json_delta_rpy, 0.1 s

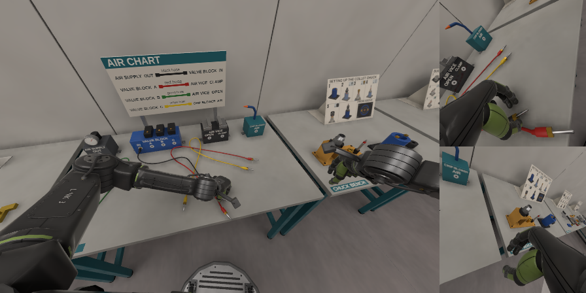R 409 -372 202, 1 0 -100, 87 -50 1, 28, tips 15 25 124, 24 68 126, 6 68 125, -10 40 66, -22 39 60. L 414 5 16, -4 2 -100, -89 45 4, 29, tips 15 -25 124, 24 -69 126, 6 -69 125, -10 -40 66, -21 -39 60. Base. Camera 104 2 629, 71 4 -70, 5 -100 0

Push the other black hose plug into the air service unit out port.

{"left": {"position": {"x": 1.5, "y": 4.3, "z": 0.0}}}
